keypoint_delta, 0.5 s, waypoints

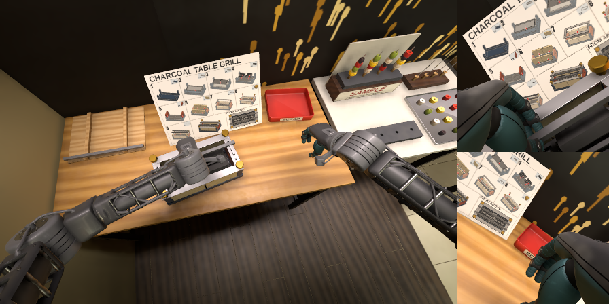R 268 632 297, 0 100 0, -17 0 99, 36, tips 15 21 125, 24 72 125, 7 72 125, -10 41 66. L -125 708 298, -2 100 4, 40 4 -92, 7, tips 16 -35 124, 24 -57 125, 6 -58 125, -10 -43 56. Base. Head 1 66. Camera 825, 0 91 40, 100 0 0

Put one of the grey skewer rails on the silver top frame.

R500500500499500505501500496t500500500i500500500m500501500r500500499 L500500501505501488495499512t500506500i500493500m500494500r500502505 B500500500 E500500
